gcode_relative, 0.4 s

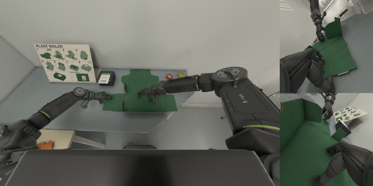R 494 -39 13, 2 2 -100, 40 91 3, 81, tips 13 -9 102, 18 89 104, 3 90 105, -11 90 102, -24 88 86. L 469 250 5, 7 -23 -97, -30 92 -24, 32, tips 13 -9 91, 13 -70 91, 5 -37 63, -8 -34 55, -18 -33 50. Base. Head 0 56. Camera 120 1 637, 56 0 -83, 0 -100 0

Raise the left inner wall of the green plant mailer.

T1 G91 G1 X0.0 Y0.3 Z0.1 A0.0 B0.0 C0.0 S70.5
T2 G91 G1 X-1.1 Y-1.1 Z21.4 A-14.9 B1.1 C-2.8 S31.5
